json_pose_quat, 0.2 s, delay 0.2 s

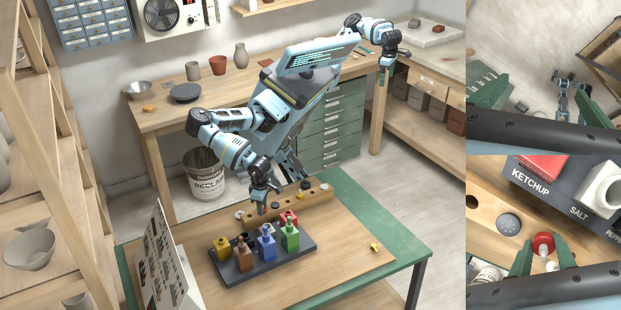R 224 -550 81, -1 -1 -100, 25 -97 0, 35. L 368 364 278, 0 0 -100, 0 -100 0, 110. Base. Camera 966 -1540 1238, -54 62 -58, 80 60 -10
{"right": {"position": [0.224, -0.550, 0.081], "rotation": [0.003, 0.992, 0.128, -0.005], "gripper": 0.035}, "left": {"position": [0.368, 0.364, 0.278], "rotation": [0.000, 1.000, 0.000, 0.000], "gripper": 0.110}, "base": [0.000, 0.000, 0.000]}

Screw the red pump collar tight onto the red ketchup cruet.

{"right": {"position": [0.224, -0.550, 0.121], "gripper": 0.000}}
